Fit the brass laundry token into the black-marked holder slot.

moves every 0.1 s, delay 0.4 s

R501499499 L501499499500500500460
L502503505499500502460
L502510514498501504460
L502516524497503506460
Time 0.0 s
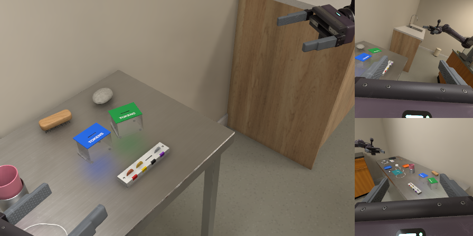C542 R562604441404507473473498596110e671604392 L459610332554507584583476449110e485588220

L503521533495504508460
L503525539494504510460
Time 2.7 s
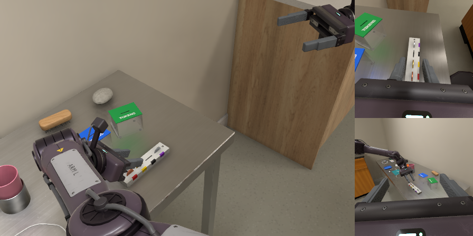C542 R562604441404507473473499596110e671604391 L469670406553559561576500435036e479597307

L509510506
L505511503
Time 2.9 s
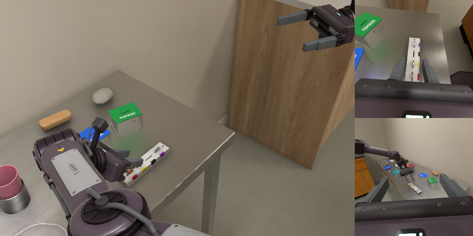C542 R562604441404507473473499596110e671604391 L470671406553559561576500435036e479597307

L503510500
L502507498
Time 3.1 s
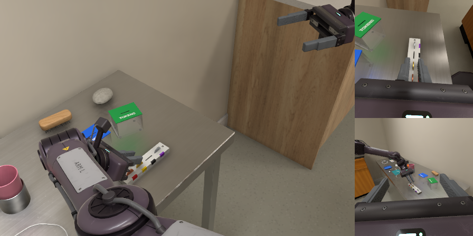C542 R562604441404507473473499596110e671604391 L471672408553559561576500435014e480597309

L501503498
hold
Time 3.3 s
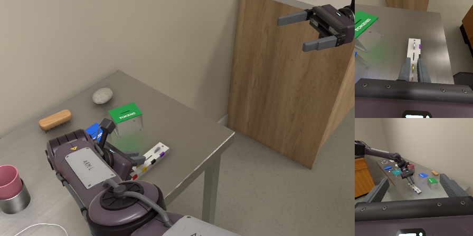C542 R562605441404507473473499596110e671604391 L473675410553559561576500434014e483598312

hold
hold
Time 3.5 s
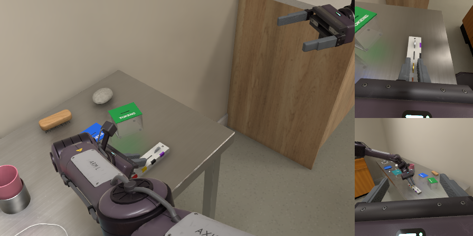C542 R562605441404507473473499596110e671604391 L473677410553559561576499434014e485600314

hold
hold
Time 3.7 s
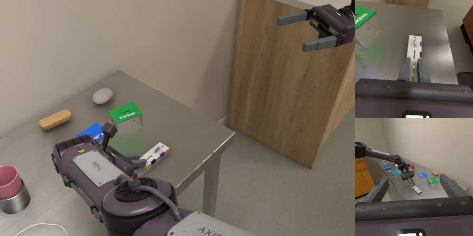C542 R562604441404507473473499596110e671604391 L473678410553559561576500435014e486600315

L502498496
L503498495
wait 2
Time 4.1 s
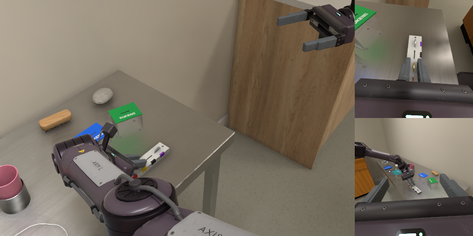C542 R562604441404507473473499596110e671604391 L473678410553559561576500435014e486600315

hold
hold
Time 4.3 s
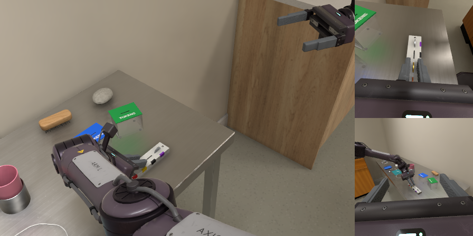C542 R562605441404507473473499596110e671604391 L473678410553559561576500435014e486600314

R500500498 L501497498
R500503498e499503503 Le499502500
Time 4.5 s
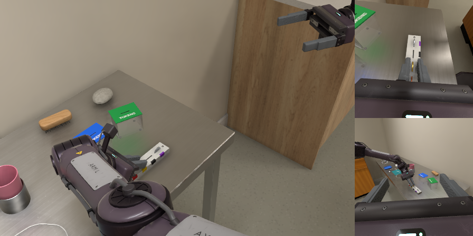C542 R562604441404507473473499596110e671604391 L473678410553559561576500435014e485600313

R500507498e499508503 Le496505497
R500511498e499512503 Le494508495
R500513498e499514502 Le492509493
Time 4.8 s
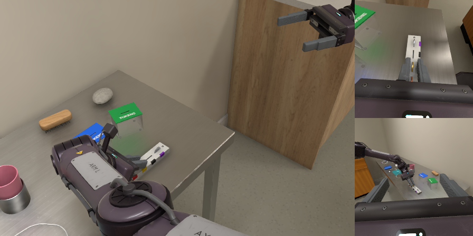C542 R562605441404507473473499596110e671604391 L473678410553559561576500435014e485600313

R501516498e499516502 Le492510493
R501517498e499517502 Le493511493
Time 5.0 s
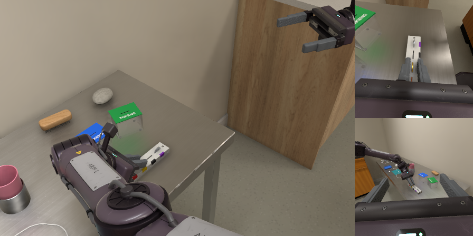C542 R562606441404507473473499596110e671604391 L473678410553559561576500435014e484600313

R500517499e499518503 Le494512494
R500516499e499517503 Le495512495
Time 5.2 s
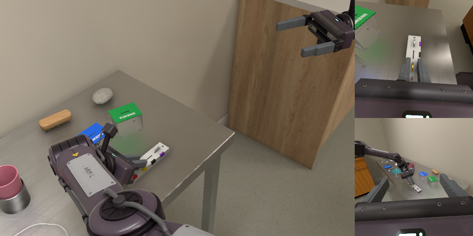C542 R562609441404507473473499596110e671607391 L473678410553559561576500435014e482602311

R500514498e499515502 Le496510497
R500512498e499511502 L501499498e498508499
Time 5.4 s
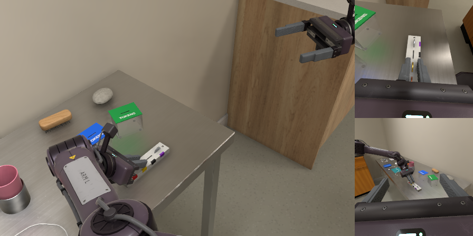C542 R562613441404507473473499596110e671611391 L473678410553559561576500435014e480604309

R501508498e499508502 Le500505501
R501504498 L501500498
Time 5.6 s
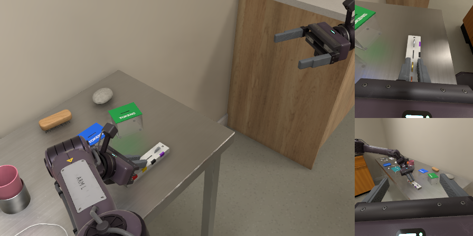C542 R562617441404507473473499596110e671615391 L473678410553559561576500435014e478607306

hold
hold
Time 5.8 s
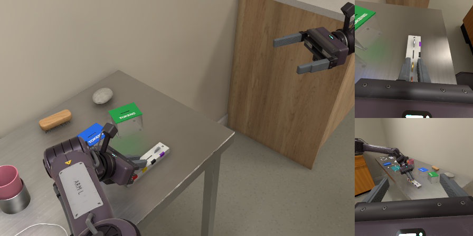C542 R562620441404507473473499596110e671619392 L473678410553559561576500435014e477610305

hold
hold
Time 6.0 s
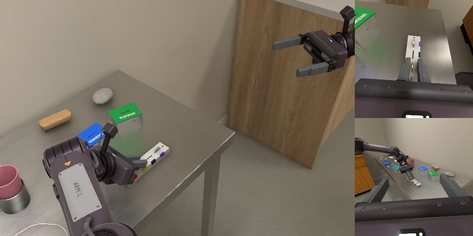C542 R562622441404507473473499596110e671621391 L473678410553559561576500435014e476611304

L500500499
L499500500
hold
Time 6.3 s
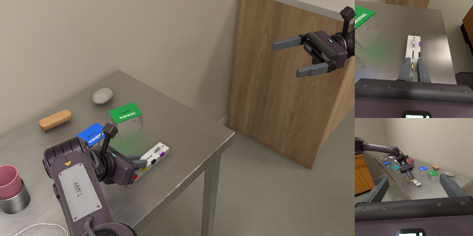C542 R562622441404507473473499596110e671621391 L473678410553559561576500435014e476611304

hold
hold
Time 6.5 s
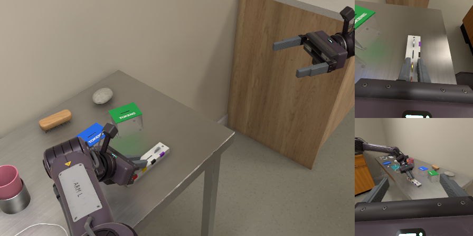C542 R562622441404507473473499596110e671621391 L473678410553559561576500435014e476611304

hold
L501500498
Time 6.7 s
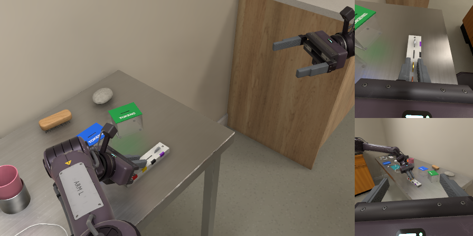C542 R562622441404507473473499596110e671621391 L473678410553559561576500435014e476611305

L501500499
L501500499
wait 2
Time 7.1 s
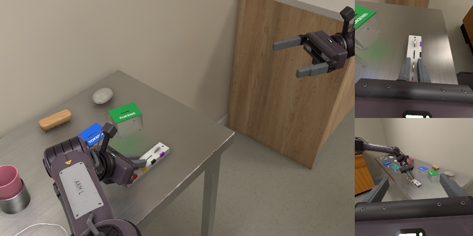C542 R562622441404507473473499596110e671621391 L473678410553559561576500435014e477611305

L500499498500500500486
hold
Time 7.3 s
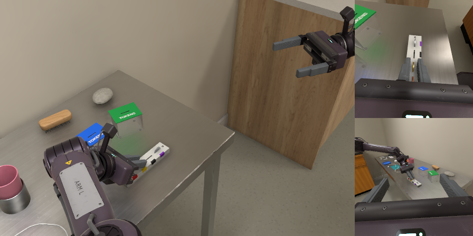C542 R562622441404507473473499596110e671621391 L473678410553559561576500435014e477611306

L501499498
hold
hold
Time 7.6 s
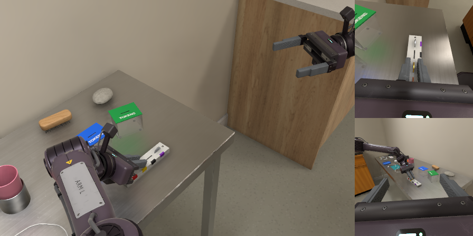C542 R562622441404507473473499596110e671621391 L473679410553559561576500435014e477611306

L500496498
L501492498
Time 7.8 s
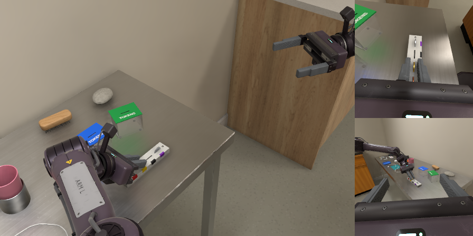C542 R562622441404507473473499596110e671621391 L473679410553559561576500435010e477611306

L502488499
L503487501
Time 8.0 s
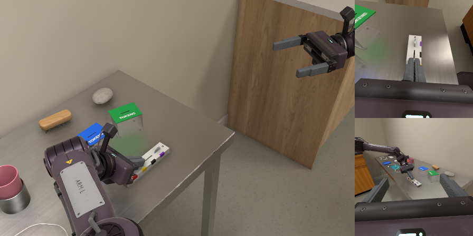C542 R562622441404507473473499596110e671621391 L473679410553559561576500434001e477611306

L507490506
L512494511
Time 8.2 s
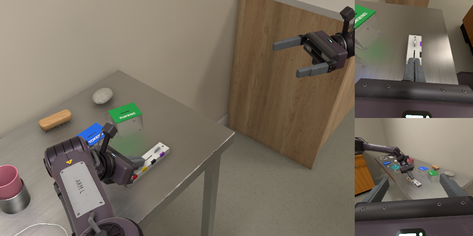C542 R562622441404507473473499596110e671621391 L473678410553559561576499434001e477611306

L513498511
L510500509
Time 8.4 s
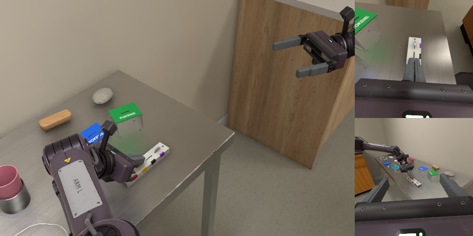C542 R562622441404507473473499596110e671621391 L473676410553559561576500435001e476610305

L506502504
L503503501501500500500
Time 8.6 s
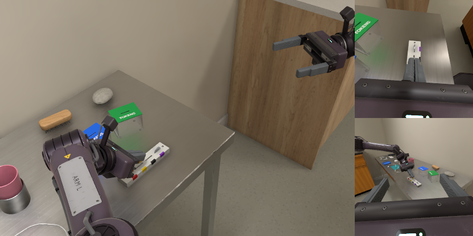C542 R562622441404507473473499596110e671621391 L474674412553559561576500435001e476609305

R500499498
hold
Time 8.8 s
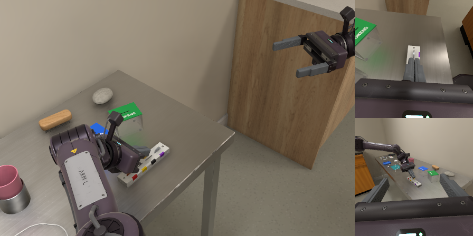C542 R562622441404507473473499596110e671621391 L477673415553559561576500434001e477609307

hold
L501501498
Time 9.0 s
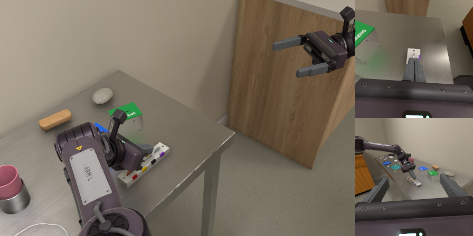C542 R562622441404507473473499596110e671621391 L478674416553559561575500434001e478609309

L502502498
L502503498
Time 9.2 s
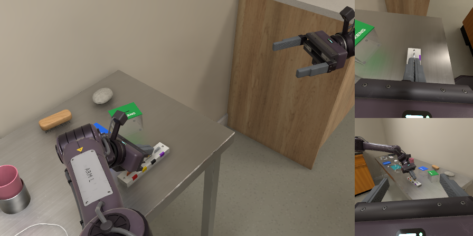C542 R562622441404507473473499596110e671621391 L478675417553559561576500434001e478610309

L501504498
L501505498
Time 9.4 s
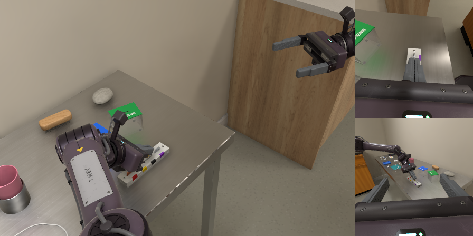C542 R562622441404507473473499596110e671621391 L478675417553559561576500435001e478610309

L501505498
L501505498
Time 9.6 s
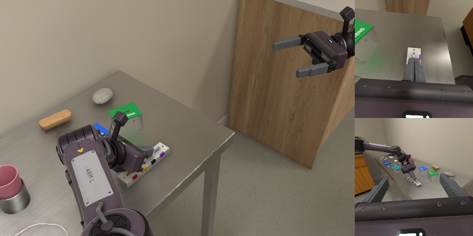C542 R562622441404507473473499596110e671621391 L479675417553559561576500434001e479610309

L501503498
L500501498
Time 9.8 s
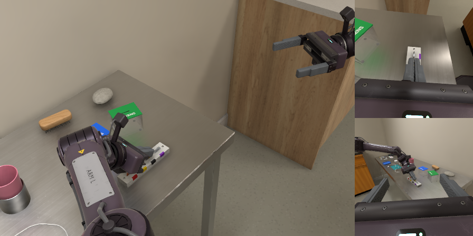C542 R562622441404507473473499596110e671621391 L478677417553559561576500434001e479611309

hold
hold
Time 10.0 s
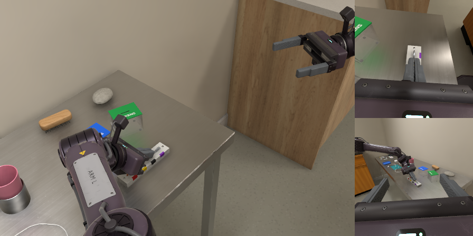C542 R562622441404507473473499596110e671621391 L479678417553559561576500435001e479611310

hold
L501501498500500500523
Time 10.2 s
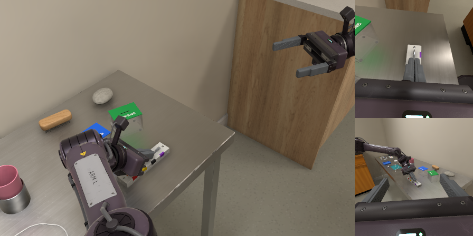C542 R562622441404507473473499596110e671621391 L479679417553559561576500434001e480611310

hold
hold
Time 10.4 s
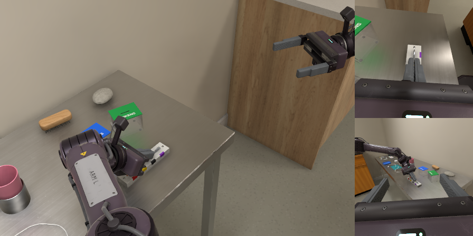C542 R562622441404507473473499596110e671621391 L479679417553558561575500434001e480611310

hold
hold
hold
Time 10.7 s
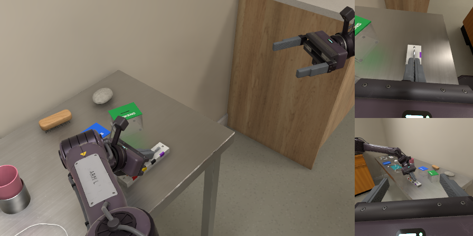C542 R562622441404507473473499596110e671621392 L479679417553558561575500434001e480611310

L501496496
L499490495
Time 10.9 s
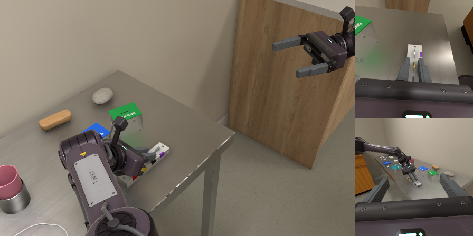C542 R562622441404507473473499596110e671621392 L478679417553558561576500434023e480611310

R500499498 L495480492
L492473488
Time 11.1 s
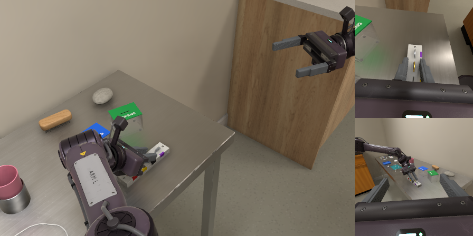C542 R562622441404507473473499596110e671621391 L478679417553558561576500434023e480611310

L488469484
L486465481500500500500
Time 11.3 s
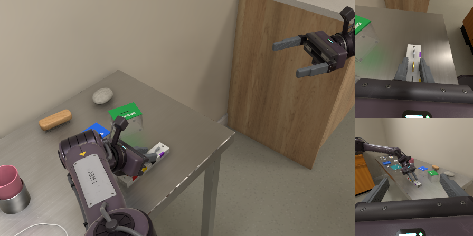C542 R562622441404507473473499596110e671621391 L478678416553559561575500434024e480611310

L487468481
L490473485
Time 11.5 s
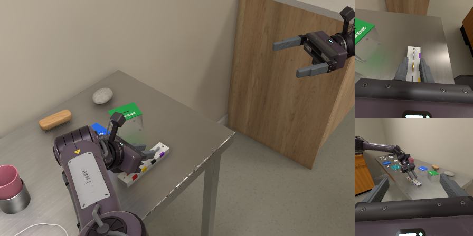C542 R562622441404507473473499596110e671621391 L477673415553559561576500434024e478610308

L494482490
L498492495
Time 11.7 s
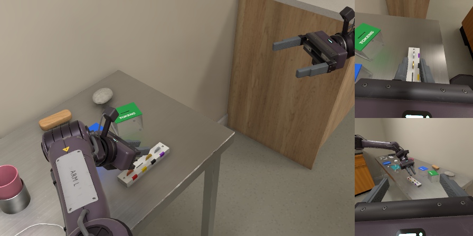C542 R562622441404507473473499596110e671621391 L474666411553559561576500435024e474607303

hold
hold
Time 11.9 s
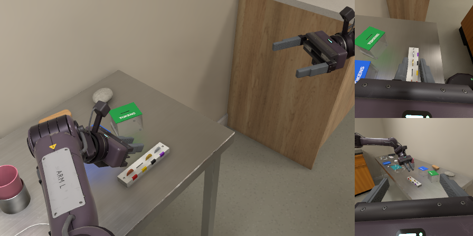C542 R562622441404507473473499596110e671621391 L471660408553559561576500435024e471604299

hold
hold
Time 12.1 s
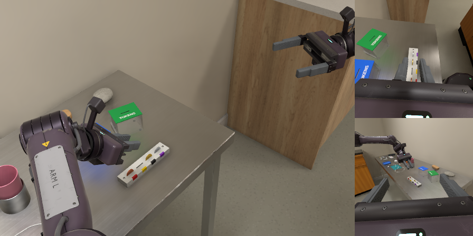C542 R562622441404507473473499596110e671621391 L470656406553559561576500435024e470602297

hold
hold
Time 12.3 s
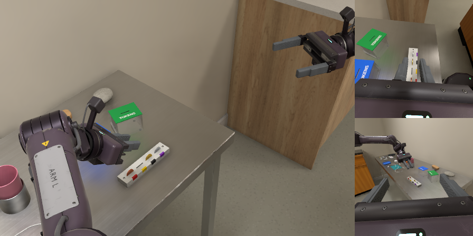C542 R562622441404507473473499596110e671621391 L470656406553559561576500435024e470602296

hold
hold
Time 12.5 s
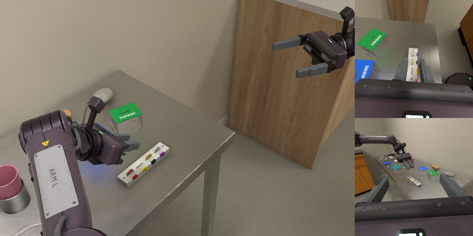C542 R562622441404507473473499596110e671621391 L470656406553559561576500435024e470602296

hold
hold
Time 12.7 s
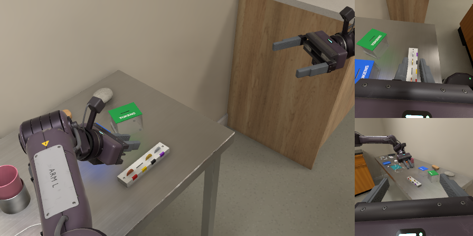C542 R562622441404507473473499596110e671621391 L470656406553559561576500434024e470602296

hold
hold
